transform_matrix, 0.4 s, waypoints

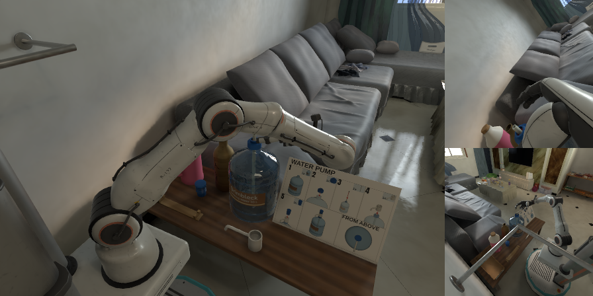R 631 -185 913, -8 96 -25, 100 8 -2, 118, tips 22 -3 177, 33 135 178, 9 136 178, -14 57 94, -30 55 84. Camera -211 -470 1415, 73 42 -54, 47 -88 -5
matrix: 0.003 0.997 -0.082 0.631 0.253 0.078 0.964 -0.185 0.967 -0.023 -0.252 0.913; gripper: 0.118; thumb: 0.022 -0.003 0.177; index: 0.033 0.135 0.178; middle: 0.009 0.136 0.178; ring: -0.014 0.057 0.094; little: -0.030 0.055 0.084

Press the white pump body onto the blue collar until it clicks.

matrix: 0.056 0.998 -0.021 0.538 0.505 -0.010 0.863 -0.205 0.861 -0.059 -0.504 0.863; gripper: 0.091; thumb: 0.021 0.009 0.177; index: 0.034 0.124 0.178; middle: 0.009 0.123 0.178; ring: -0.014 0.057 0.093
